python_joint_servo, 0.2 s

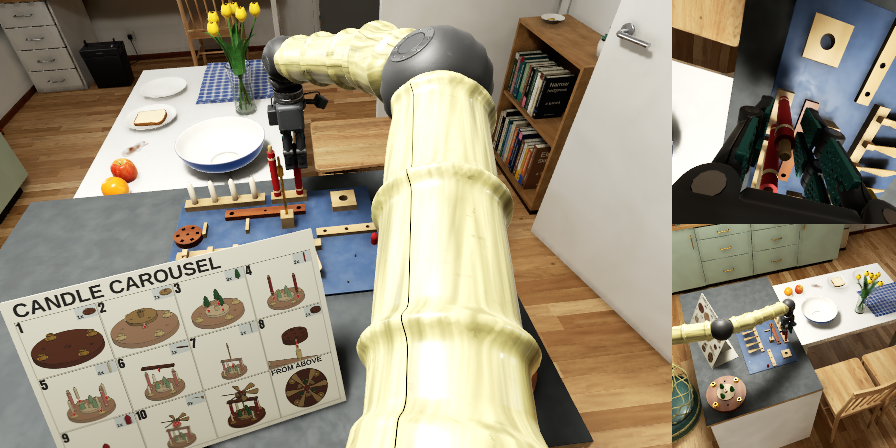R joints 100 17 55 52 119 72 -65, 998 -163 135, -1 0 -100, -100 -3 1, 32. Torso joints 741. Base. Camera 158 -214 698, 73 -3 -69, -8 -100 -4
arm.servo_j([1.747, 0.295, 0.957, 0.899, 2.078, 1.263, -1.127])
arm.gripper.move(0.032)
torso.move(0.741)
base.move(0.000, 0.000, 0.000)

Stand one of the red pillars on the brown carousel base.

arm.gripper.move(0.010)
